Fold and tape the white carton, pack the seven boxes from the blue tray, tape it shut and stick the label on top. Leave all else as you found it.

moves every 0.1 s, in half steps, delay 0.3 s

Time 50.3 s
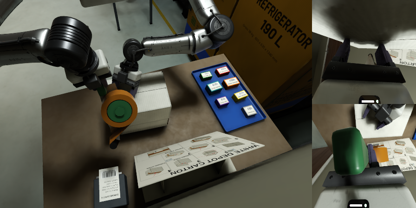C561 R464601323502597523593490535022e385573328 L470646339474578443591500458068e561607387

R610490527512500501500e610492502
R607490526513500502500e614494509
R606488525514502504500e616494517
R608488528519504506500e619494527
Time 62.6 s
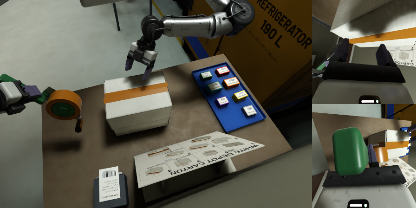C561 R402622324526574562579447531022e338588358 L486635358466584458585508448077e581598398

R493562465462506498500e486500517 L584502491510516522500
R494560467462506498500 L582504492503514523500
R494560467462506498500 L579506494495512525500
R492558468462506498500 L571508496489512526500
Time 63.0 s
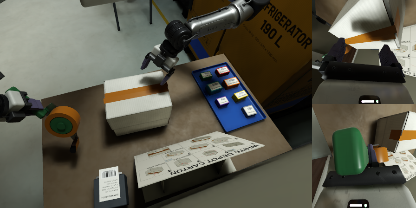C561 R400635317529587539580455540022e334588362 L503635356453584475576524440090e594589411

R491558466462506498500 L560518497486512525500
R493558465462506498500 L548524497484510525500
R494558467462506498500 L534534495483510523500
R494558467462506498500 L523540497482510521500e495538528
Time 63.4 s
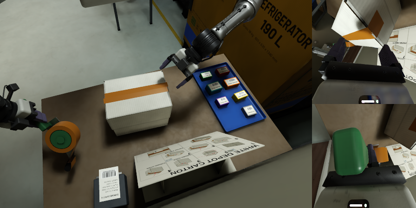C561 R398648310531594513582467547022e332589365 L519636355436574478565536433090e601589426

R494556467461506496500 L510542497480508522500e489542522
R493556465461506496500 L503542496477508521500
R495558469462506498500 L498542496476508519500
R494558472462506498500 L495540498476508519500
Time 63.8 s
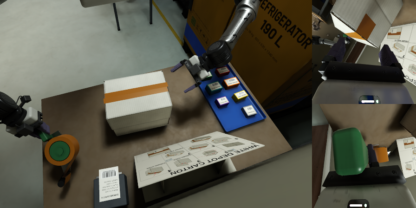C561 R396661303532594486584479551022e331592368 L528643354423559476553537424090e601596435

R497558474461506496500 L493536499476508519500
R498562479464506497500 L493536499478508519500
R500576487476504497500 L494534497478508519500
R501586493487502498500 L494532497475508518500
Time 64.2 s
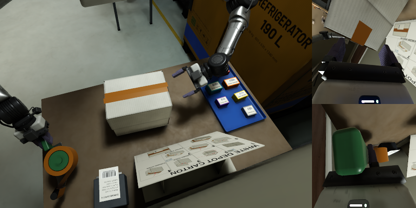C561 R395673296532586460586492551022e332598370 L528651354414543472543531415090e597607439

R502570495 L492532498475508518500
R501546497496502497538 L490532498477508517500
R499520498 L486530496477510517500
L486528494475510518500
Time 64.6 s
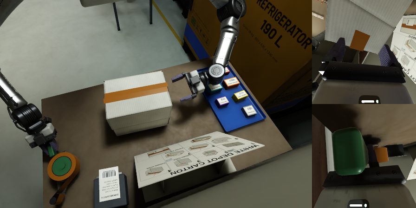C561 R394689293531578445587500549022e337610373 L526658353408526472534522408090e590619440

R500500500 L485528497475508516500e449548486
L486528499478508514500e452542487
L491518500487506509500
hold
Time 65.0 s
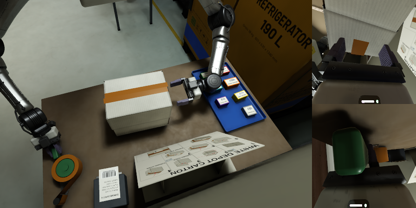C561 R394695292531576444587500549025e340614373 L524665353404509475525509404090e582629438

L502500499
hold
hold
hold
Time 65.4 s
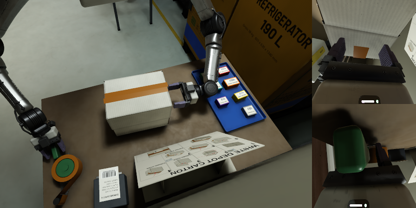C561 R394695292532576444587500549060e340614373 L522668352402500479521500402090e575635436

hold
hold
hold
R493484513
R485468524
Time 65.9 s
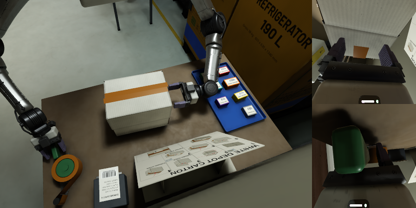C561 R394695292532576444587500549060e340614373 L522668353402500479521500402090e575635436

R482460530
R485456531502498499480
R492436536510494497500
R502418542520492494500
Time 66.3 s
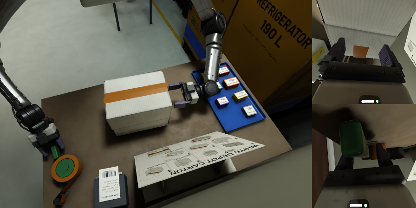C561 R392691296531576444587500549060e337612375 L522668353402500479521500402090e575635436

R531428549528492492500
R562454555534490486500
R579478555535490481500
R577486547533492478500
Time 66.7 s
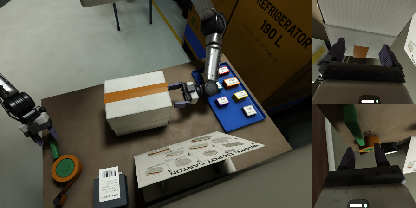C561 R391679302535579450586495551051e329599377 L522668353402500479521500402090e575635436

R570492542531494477500
R563492537529496473500
R557492535528498471500
R553492531527498470500
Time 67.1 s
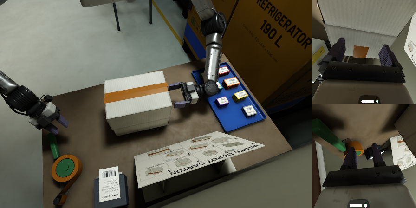C561 R407672314548584474580470552040e329595374 L522668353402500479521500402090e575635436

R549492528525496471500
R545492526524496469500
R543492525524496469500
R543492525524498469500
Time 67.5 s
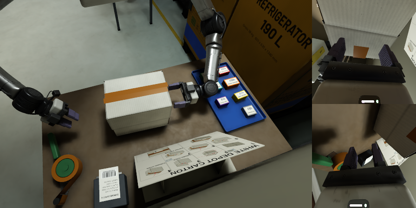C561 R417671321563577489572448546040e331599373 L522668353402500479521500402090e575635436

R540494524524498469500
R539494522523496467500
R537496519521496468500e523544508
R538496516521498468500e527546508
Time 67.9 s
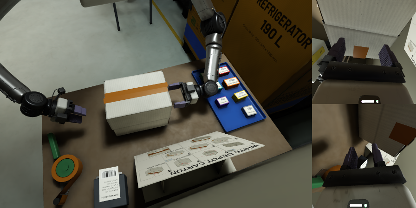C561 R427669327580560505555424534040e334606373 L522668352402500479521500402090e575635436

R536498517521498468500e531550511
R536500517520496466500e534552513
R535502515520496466500 L500500500
R533500512520496466500
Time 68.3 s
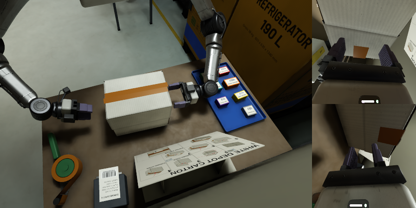C561 R435668331591538515535409522040e339615376 L522668352402500479521500402090e575635437

R532502513521494468500
R531502511520494469500e550556521
R520502507512498480500e535540520
Re515516510
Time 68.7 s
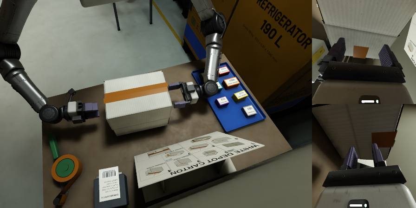C561 R441668333596516521514401509040e347626378 L522668352402500479521500402090e575635436

hold
hold
hold
hold
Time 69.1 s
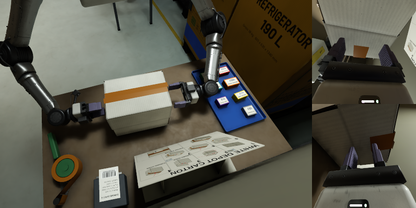C561 R445668335597499524499400500040e354634381 L522668353402500479521500402090e575635436

R502500499
R502498499
hold
hold
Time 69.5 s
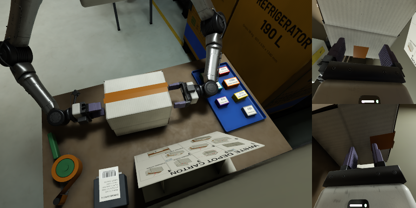C561 R445668335597499524499400500040e354634381 L522668352402500479521500402090e575635436

hold
R515500503 L486500503500496500500
R529500507 L473500505500494500500
R530500509 L473502505
R520500507 L483500498
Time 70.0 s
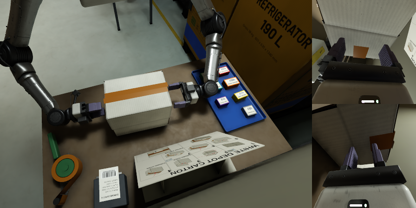C561 R446668335597500524499400500040e354634381 L522668352402500479521500402090e575635436

R513500502 L486498494
R511498503503500501500 L486496496
R508484502516500505500 L493486499515500503500
R507470505531500506500 L495470498531498506500
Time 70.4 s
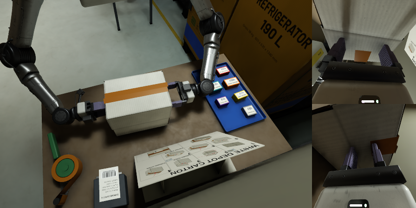C561 R451668337597500524499400500040e356635381 L518669353403500476524500403090e574636438

R506464503536498508500e487492500 L495462496537498510500e514492509
R506466506539498509500 L495464498537498510500e511494508
R506470506539498509500 L495470498540498510500e514490504
R506474506539498509500e492490498 L495474498539498509500
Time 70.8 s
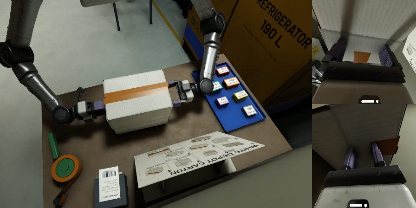C561 R452666337597500523502400493040e355634381 L516667353403500477523508403090e575635438

R506480503539498509500e497500504 L495482496539498509500e504496503
R506488506539500509500 L495488498539498509500e497504504
R504496507539500509500 L493496499539498509500
R506496506538498507500e504506503 L495498498539498509500
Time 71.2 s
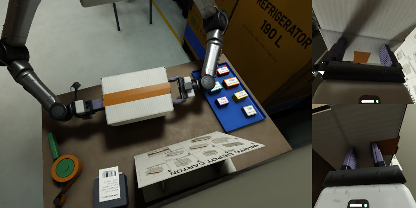C561 R452659337597500523509408463040e352632380 L517659353403500477521538410090e579632439

R507500505538498507500e507508505 L496502497539498509500e496504500
R508506507540498508500 L497506499539498509500
R505510504539498509500 L495512498539498509500
R504512503538498507500e511510503 L494516497540498508500
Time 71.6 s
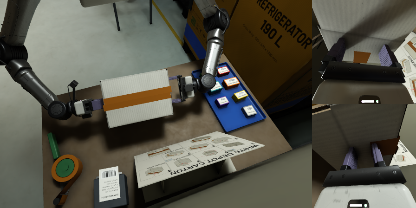C561 R451658337597500523514422439040e351631381 L516658353403500477518563424090e579632439

R506516503538498507500e513514507 L495518496540498508500e488512499
R506520508540498508500 L496522500540500506500e485516501
R506522506539498509500 L493526499538500507500e489510497
R505524502538500507500e517516507 L494528497538498507500e492504493
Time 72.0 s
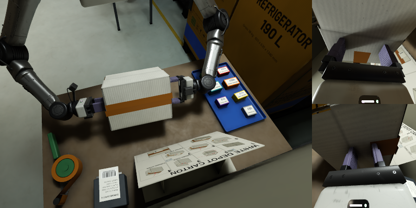C561 R452659337597500523518440422040e352632381 L517659353403499477513580441090e578632439

R508528502538500507500e521520509 L495532496540498508500e482512496
R506534508540498508500e521516505 L496536502540498508500e478516498
R506536506540498508500e523520506 L494540501540498506500
R505532502538498507500e523520506 L494536497540500506500
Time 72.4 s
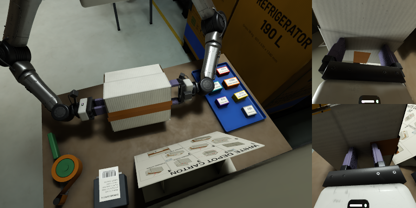C561 R452664337597500522521468408040e353634381 L517664353403499478506595468090e576635438

R506512503538498507500 L496516497540500506500e489508497
R506488503538500507500 L496492497540500506500e498502505
R505478504538500507500e494496501 L493482499540500506500
R506476503540498506500e496500505 L495480498540500506500
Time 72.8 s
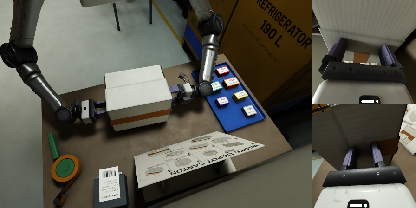C561 R452672338597501522522496403040e357637383 L517672353403499478500600496090e573637436

R508478502540498506500 L497482499540500506500
R506482503540500506500 L496486500540500506500e504500507
R504484503540500506500e496498502 L494490501540500506500e499502507
R504486503540500506500e500502504 L494494501540500506500e504496503
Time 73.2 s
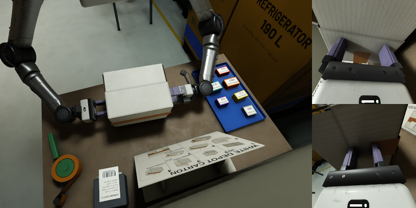C561 R452669338598501522521525405040e356636383 L517669353403499478494597524090e574636437

R506490503538498507500 L496494500538500507500
R508494502538498507500 L497496499538500507500
R505496502540500506500e505506504 L496500500540502506500e498502501
R504500503540500506500 L494504501540502508500
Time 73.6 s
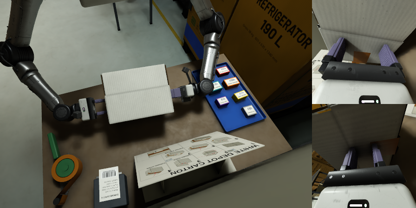C561 R452667339598501522519548414040e354635383 L517667353403499478489588547090e575636438

R505504504540500506500 L495508503540502508500
R505504502540500506500 L496510500540502506500
R504508500540500506500e511512508 L497512499540502506500e494504497
R505512502538500507500e513516511 L495516503540502506500e488508499
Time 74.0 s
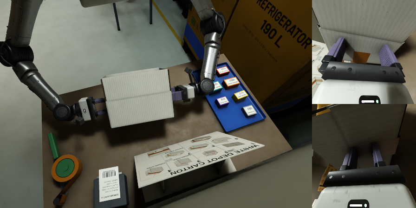C561 R452666339597501522515573433040e354635383 L517666353403499478483568571090e575636438

R505516504538502507500 L495520503540502506500e491506496
R504518503540502506500 L496522500538502507500e493502490
R504522500540500506500 L495526498538502507500e485510492
R505528502540500506500 L496532500540502508500e480512493
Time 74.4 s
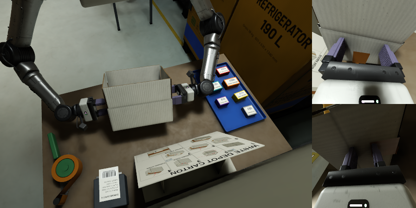C561 R452668339597501522510588453040e355636383 L517668353402499478480548586090e574636438

R504534503540500506500 L495538503540500508500
R505534502537500505500 L495536503536502508500
R505526502522500504500 L496528500522502504500
R504516500 L496518500
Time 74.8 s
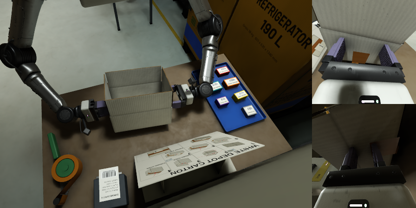C561 R452674340598500522504598482040e356636382 L517674353402500478479518596090e571638436

L494510501
R504502500
hold
hold
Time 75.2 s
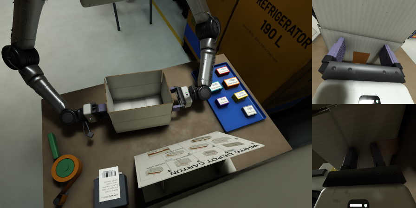C561 R452679340598500522500600499040e359638381 L517679353402500478478501598090e569639434

R497500499 L502504504
R487498498 L512500505
R478486496 L522486507
R475472495 L525472505
R484478495 L517478502
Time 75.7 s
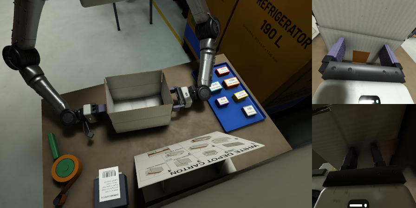C561 R452680340598500522500600499040e359638381 L517680353402500478478501598090e569639434

R495492498
R500498500502500499500
hold
R500498500500500500460 L503494501500500500482
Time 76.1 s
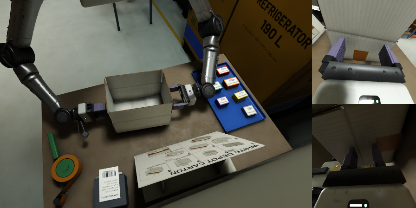C561 R448676339598500522500600499040e355635382 L522676354402500479479501598090e572637436

R497482499490496498500 L510468502497504499500
R496468500482492496500 L520440503492508498500
R496470500474488494500 L522438502481516494500
R498482501469486494500 L518452504473522492500
R496490502467486493500 L514462504473524492500
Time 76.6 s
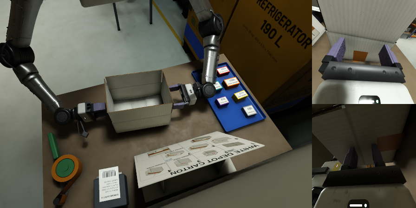C561 R448675339598500522500600499039e355635381 L522675355402500479479501598090e574636437

R496490502465484494500 L514466504472524490500
R498492501465484494500 L516468505472526490500
R498492501467484493500 L520468503472526490500
R498492501467484493500 L524470503474526489500
